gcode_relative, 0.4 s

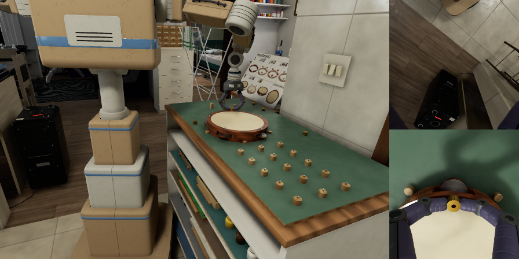R 23 -539 936, 0 -1 -100, 8 -100 1, 11, tips 0 -15 130, 0 13 131. L 266 320 1005, 0 0 -100, -87 49 0, 126, tips 0 101 126, 0 -101 129. Base. Camera -1025 -331 1290, 92 -3 -40, -2 -100 3

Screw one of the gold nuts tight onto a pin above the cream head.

T1 G91 G1 X0.2 Y-0.1 Z0.0 A0.1 B0.4 C45.1 S24.9
T1 M100 (thumb) 0.0 -5.8 0.4
T1 M100 (index) 0.0 8.3 -0.2
